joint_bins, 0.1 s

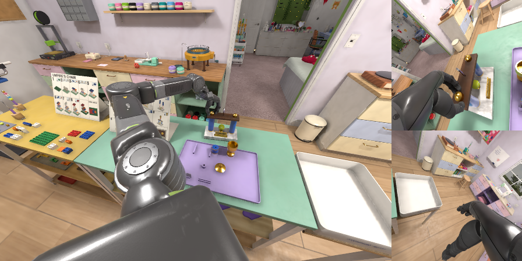R joints 97 51 -63 113 -107 100 -124, 456 -209 381, 0 0 -100, 100 0 0, 96, tips 15 -12 123, 21 106 124, 4 106 125, -13 107 122, -28 104 102. L joints 101 99 -105 88 93 -49 -7, 376 626 163, -1 0 -100, -99 -11 1, 28, tips 15 -25 124, 24 -68 126, 6 -68 125, -10 -40 61, -21 -40 55. Torso joints 338. Base. Head 66 42. Camera 31 78 615, 29 67 -68, 91 -41 -1

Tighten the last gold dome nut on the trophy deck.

128 128 128 128 128 128 128 255 128 128 128 128 128 128 128 128 128 128 128 128 128 128 128 124 127 131 137 99 118 179 73 128 128 128 128 128 128 128 128 128 128 128 128 128 128 128 128 128 128 128 128 128
